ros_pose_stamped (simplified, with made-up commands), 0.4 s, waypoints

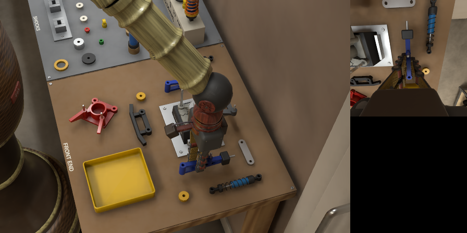R 718 -146 50, -4 -2 -100, 45 -89 0, 10. Camera 738 -822 1191, -7 57 -82, 99 15 2
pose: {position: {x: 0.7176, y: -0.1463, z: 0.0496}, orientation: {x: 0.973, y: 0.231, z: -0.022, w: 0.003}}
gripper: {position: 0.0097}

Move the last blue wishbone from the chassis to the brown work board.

pose: {position: {x: 0.7173, y: -0.1448, z: 0.0488}, orientation: {x: 0.973, y: 0.228, z: -0.020, w: 0.004}}
gripper: {position: 0.0023}
